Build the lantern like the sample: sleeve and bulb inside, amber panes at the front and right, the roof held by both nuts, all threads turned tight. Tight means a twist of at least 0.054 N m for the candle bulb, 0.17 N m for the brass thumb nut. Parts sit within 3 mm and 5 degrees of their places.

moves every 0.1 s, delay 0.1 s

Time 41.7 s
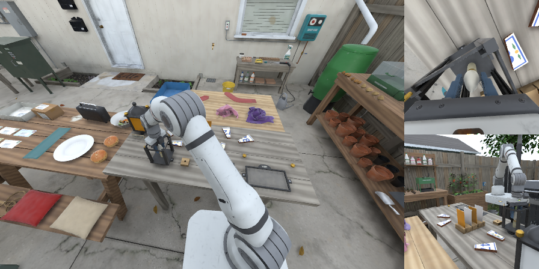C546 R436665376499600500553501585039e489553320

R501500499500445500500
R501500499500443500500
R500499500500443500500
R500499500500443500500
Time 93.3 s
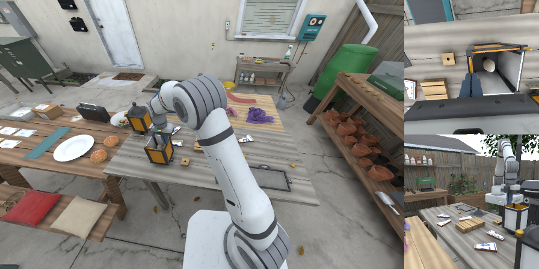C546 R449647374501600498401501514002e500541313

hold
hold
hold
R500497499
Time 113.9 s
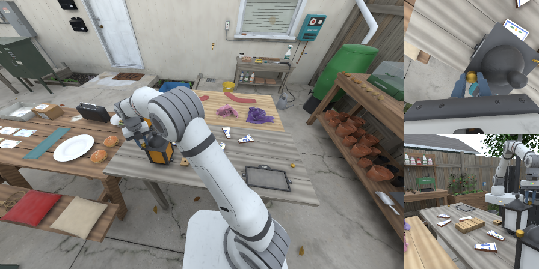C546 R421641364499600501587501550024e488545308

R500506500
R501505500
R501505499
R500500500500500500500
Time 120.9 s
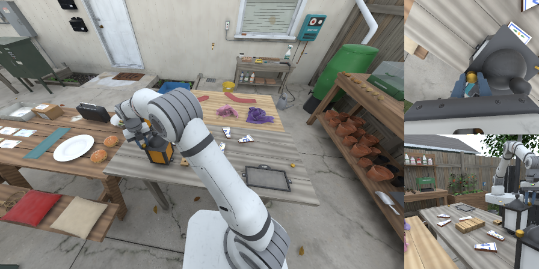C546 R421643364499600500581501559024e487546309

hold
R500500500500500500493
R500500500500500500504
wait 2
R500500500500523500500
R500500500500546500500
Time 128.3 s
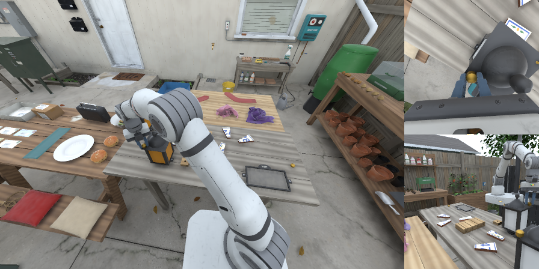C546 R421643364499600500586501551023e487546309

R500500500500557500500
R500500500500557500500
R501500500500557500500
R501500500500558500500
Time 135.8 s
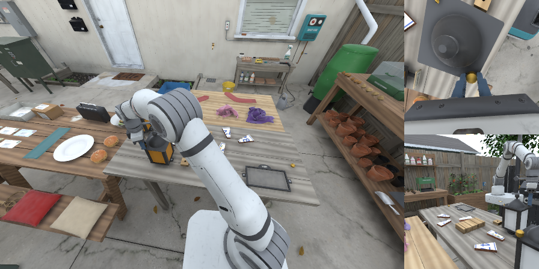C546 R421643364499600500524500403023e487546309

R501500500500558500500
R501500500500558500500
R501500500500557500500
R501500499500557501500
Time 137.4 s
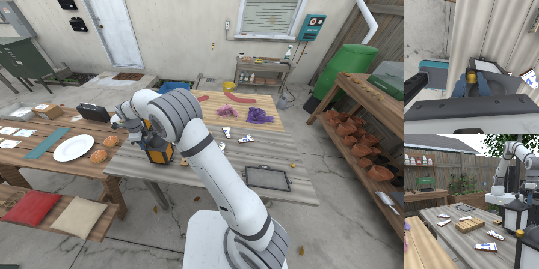C546 R421644364500600500495500600023e487547309

R500500500500536500508
R500500500500512500500
R500500500500481500500
R500500500500457500500
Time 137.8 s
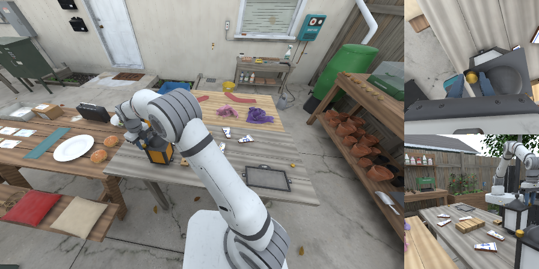C546 R421644364500600500545500589031e487547310

R500500500500445500500
R500499500500443500500
R500499500500442500500
R500500500500442500500
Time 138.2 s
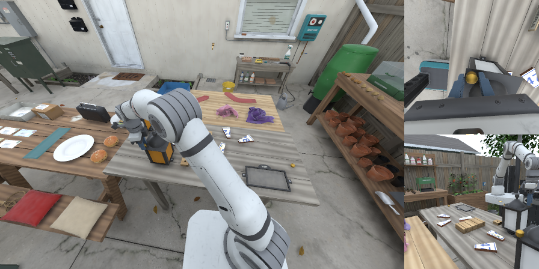C546 R421644364500600500486500599031e487547309

R500500499500443500500
R500500499500443500500
R500500500500443500500
R501500500500443500500
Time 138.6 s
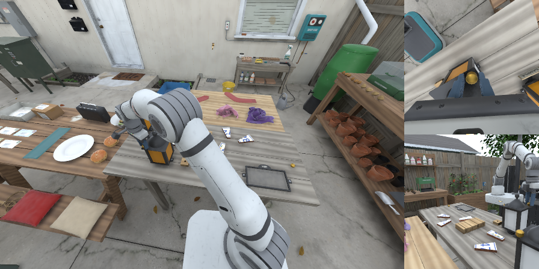C546 R421644364499600500417499556031e487546309

R501500500500442499500
R500499500500442499500
R500500500500443499500
R500500500500443500500
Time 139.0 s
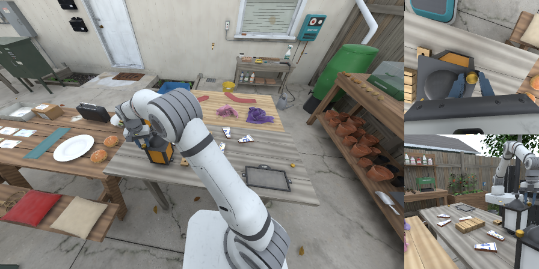C546 R421644364499600500406500466031e487547309

R500500500500443500500
R500499500500442500500
R500500500500442499500
R500500500500443500500
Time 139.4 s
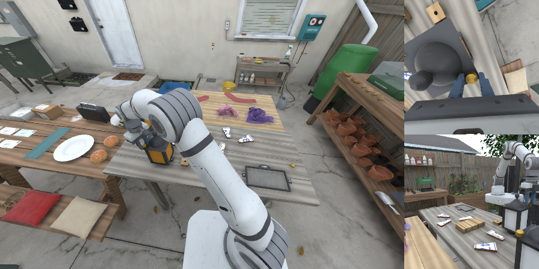C546 R421644364499600500461500408031e487547309

R500500499500443500500
R500499500500446500488
R500500500500464500500
R500500500500484500500
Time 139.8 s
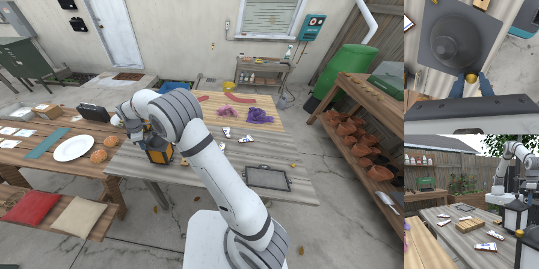C546 R421644364499600500541500409031e487547309

hold
hold
R500500500500500500495
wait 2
R500500500500523500500
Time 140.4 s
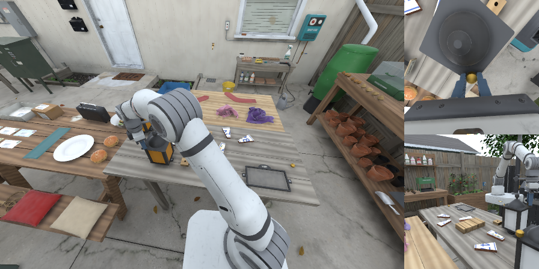C546 R421644364499600500553501415023e487547309

R500500500500546500500
R500500500500557500500
R500500500500557500500
R500500500500557500500
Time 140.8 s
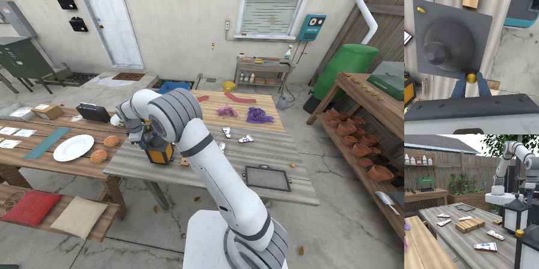C546 R421644364499600500504500400023e487547309

R500500500500557500500
R500500500500558500500
R500500500500558500500
R500500500500558500500
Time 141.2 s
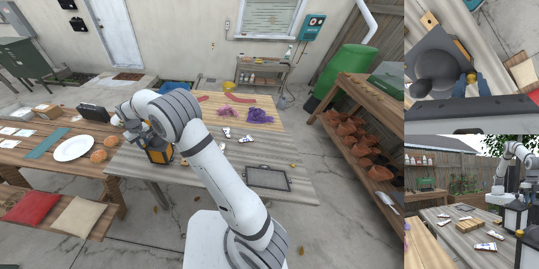C546 R421644364500600500429500430023e487547309

R500500500500557501500
R500500500500557501500
R500500500500555500500
R501500500500545500500
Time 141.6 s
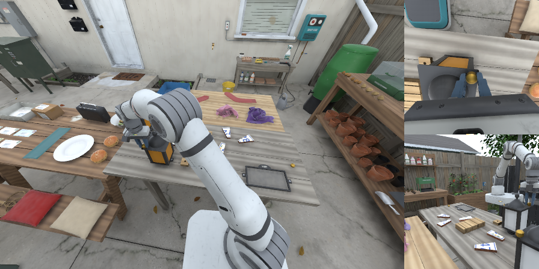C546 R421644364499600500400499506023e487547309

R501500500500532500500
R501500500500526500500
R501500500500524500500
R500500500500499500500
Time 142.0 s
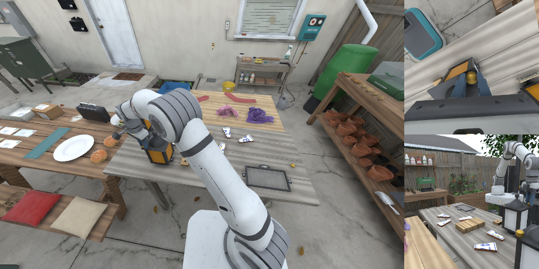C546 R421644364499600500417500555023e487547309

hold
hold
hold
hold
R500500500500509500500
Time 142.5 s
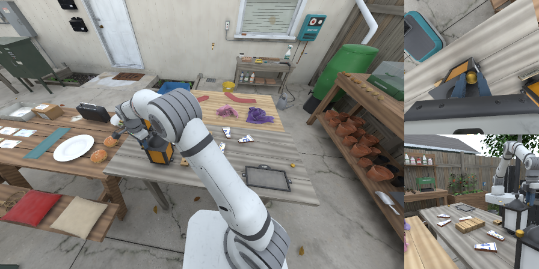C546 R421644364499600500417500555023e487547310

R500500500500519500500
R500500500500525500500
R500500500500524500510
R500500500500516500500
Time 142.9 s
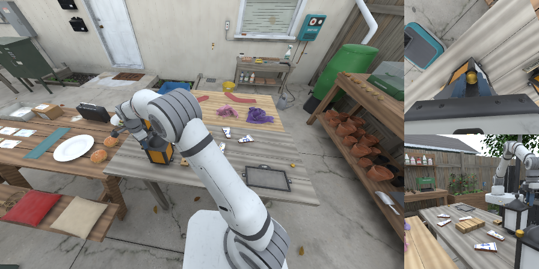C546 R421644364500600500430500571024e487547310

hold
hold
hold
hold
R500493500
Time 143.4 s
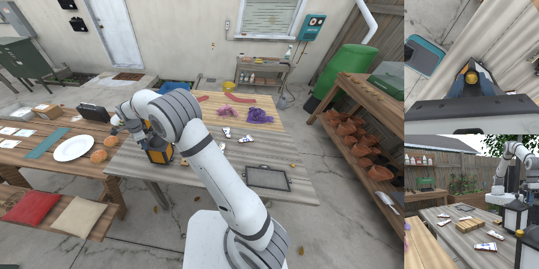C546 R421644364500600500441500581033e487547310

R500485500
R501472500
R504462499500499500508
R516457499500496500500
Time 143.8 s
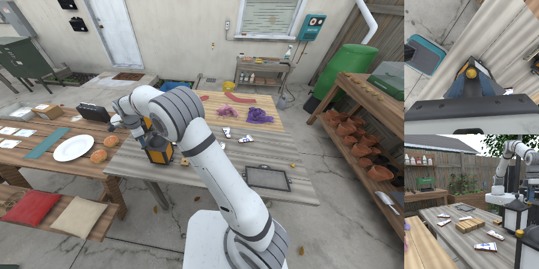C546 R422636364499600500441500580033e488545308

R530460499500493500500
R544473500500490500500
R552488500500487500500
R555498499499486499500
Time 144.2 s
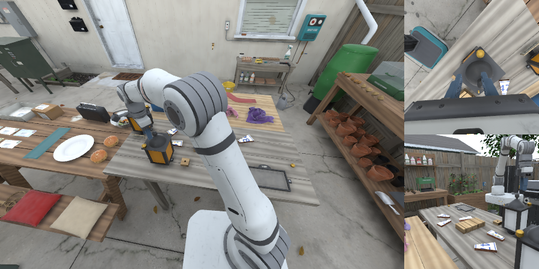C546 R435622365499600500432499573041e498536304

R555503499499486499500
R555508499500486500500
R554513499500486500500
R554515499500486499500
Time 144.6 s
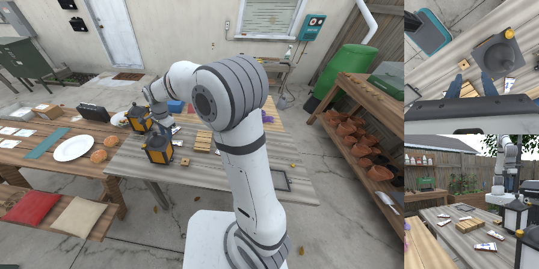C546 R459624365499600500418499557041e511528299

R554515500500486499500
R554514500500486499500
R554514499500486500500
R554515499500486500500
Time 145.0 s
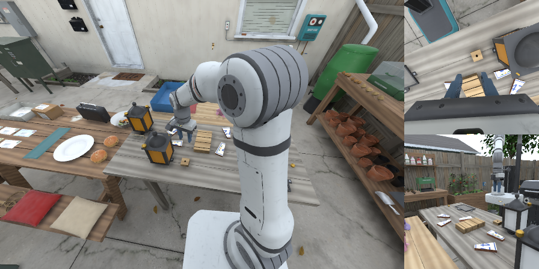C546 R479630365499600500409499542041e521524296

R554515499500486499500
R554514500500486499500
R553514500500486499500
R553515499500486499500
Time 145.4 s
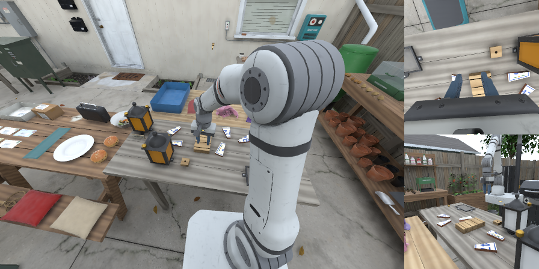C546 R504637365499600500402499520041e529522295

R553515499500486499500
R554514499500486500500
R554514500500486500500
R554515500500486499500
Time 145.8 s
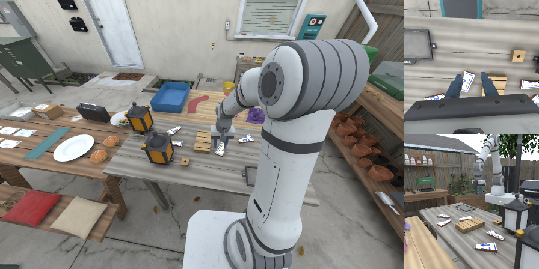C546 R524642365499600500400499502041e536522296

R553515500500486499500
R553515500500486499500
R554514500500486500500
R554515499500486500500
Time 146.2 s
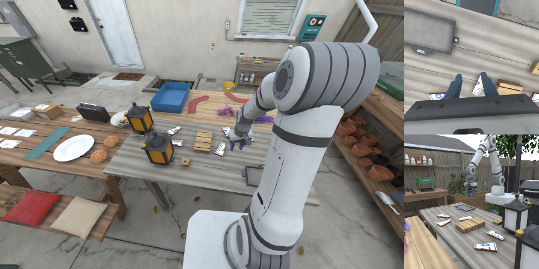C546 R547648366499600500402499482041e544523300

R554515500500486499500
R554515500500486499500
R554514501500486499500
R554514500500486499500
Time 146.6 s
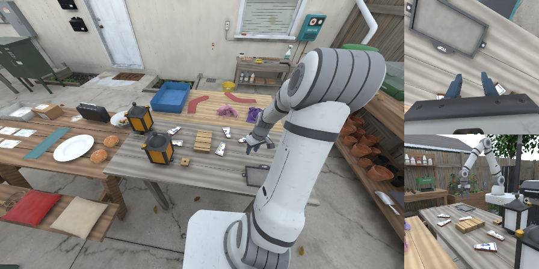C546 R573656366499600500408499460041e554526306

R554514500500486499500
R554515500500486500500
R554515501500486500500
R554515500500486499500
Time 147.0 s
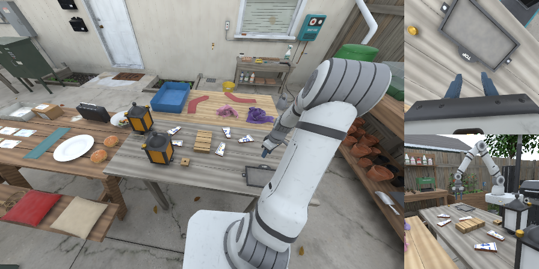C546 R595662366499600500418499442041e566532311

R554514500500486499500
R554514500500486499500
R554515500500486499500
R554515500500486500500
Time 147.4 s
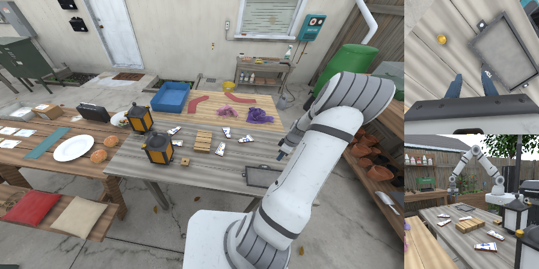C546 R615667366499600500430499428041e580539315

R553515500500486500500
R548516500501487499500
R540517500501489499500
R525516500500494499500
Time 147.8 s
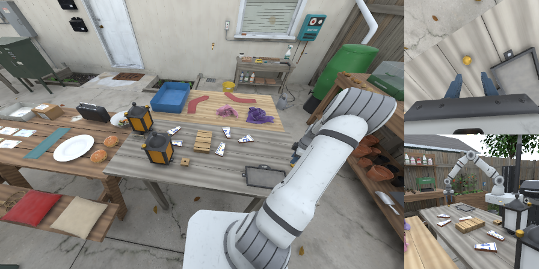C546 R637674366499600500446499416041e593550317

R510514500
R502509500500499500500
hold
R500500500
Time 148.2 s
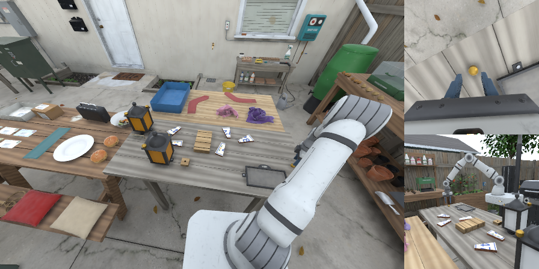C546 R644680367500600500451500413041e598555319

hold
hold
hold
R500504498500501499500
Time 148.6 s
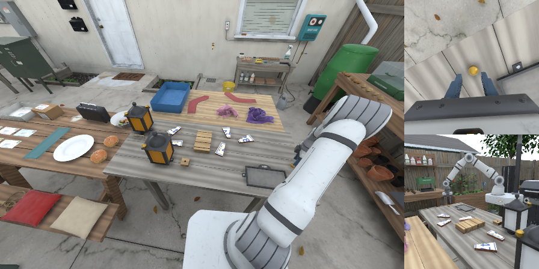C546 R644680367500600500451500413041e598555319

R499508497
R499513497
R500516497
R500515498500501500500
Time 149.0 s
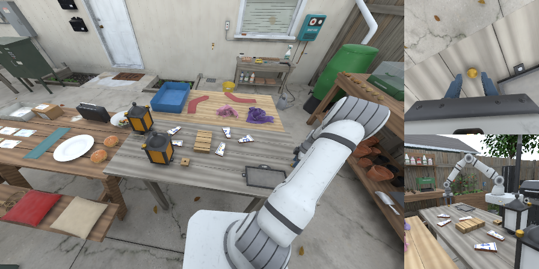C546 R644684366501600500451500413041e599556320

R500511499
R500506500
R500502500
hold
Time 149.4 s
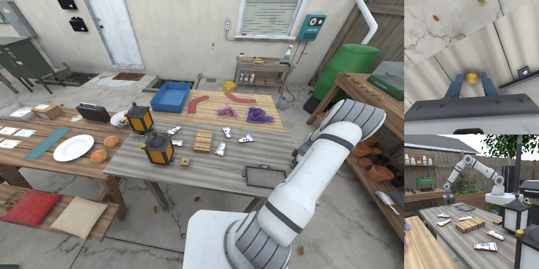C546 R644688365501600500450500414041e600559321

R499500500500500500477
hold
R500500500
hold
hold
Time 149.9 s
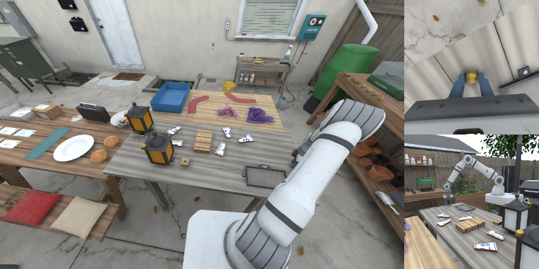C546 R644688365501600500450500414029e600559321

hold
hold
R500499500500500500493
R500499500500500500504
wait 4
R500493499
R499485499500499500500
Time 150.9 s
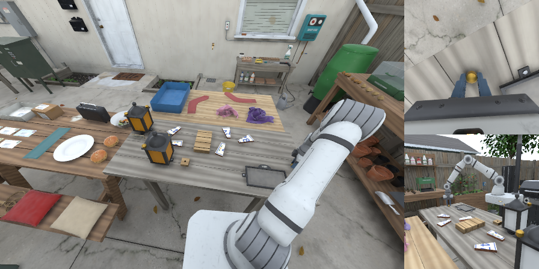C546 R644688365500600500450500414023e600559321

R493472500500497500500
R484464502500495500500
R469466504500490500500
R456474505500485500500
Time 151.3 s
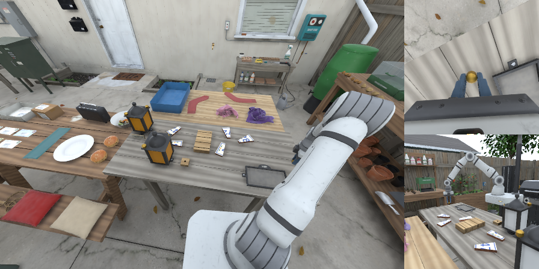C546 R639676366501600500455500411023e596552318

R448480507500482500500
R446483507500481501500
R445485506500481501500
R445485506500481501500
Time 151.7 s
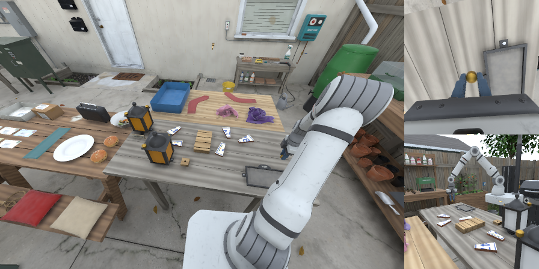C546 R617668368501600500479500402023e582541316

R445484507500481500500
R446484507500481500500
R446485507500481501500
R446485506500481501500
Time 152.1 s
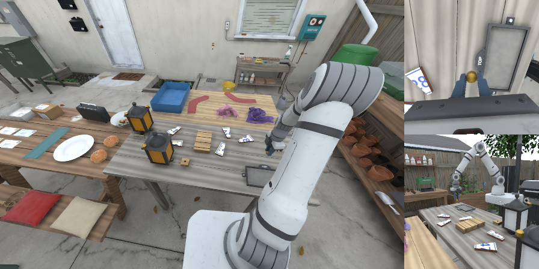C546 R594661371501600501507500400023e569534314

R445484507500481501500
R445484507500481501500
R446485507500481501500
R446485506500481500500
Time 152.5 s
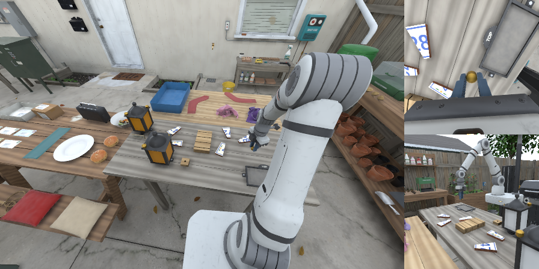C546 R571655373501600501535500406023e556529310

R445485507500481500500
R445484507500481501500
R446484507500481501500
R446484508500481501500
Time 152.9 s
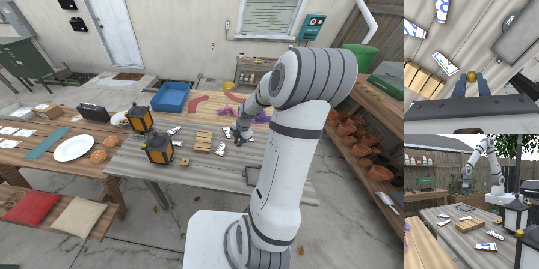C546 R551649375501600501556500417023e546526307

R446485507500481500500
R446485507500481500500
R446484507500481501500
R445484507500481501500
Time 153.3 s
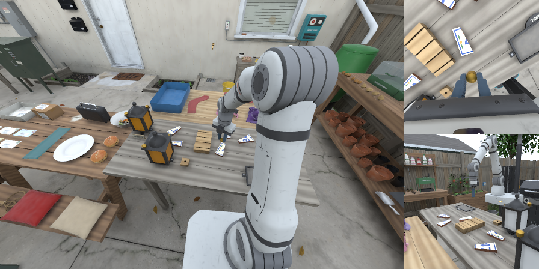C546 R525642378501600501579500439023e537525305

R445485507500482501500
R446485508500482501500
R446485507499481500500
R446485507500481500500
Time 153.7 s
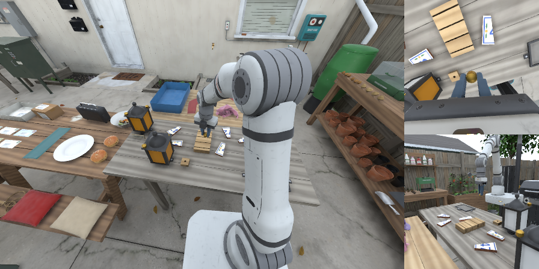C546 R504636380500600501591500460023e529526305

R445485507500481501500
R445485507500481501500
R446484507500481500500
R446485507500481500500
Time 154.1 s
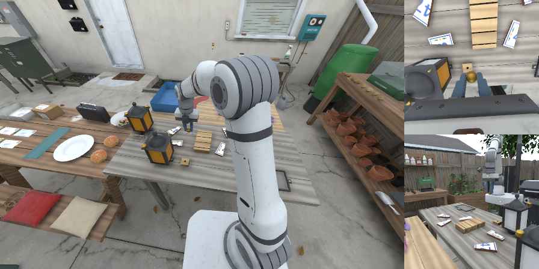C546 R478629383500600500600500490023e519529308

R445490507500481501500
R447498507500482501500
R458514505500486500500
R473528503500490500500
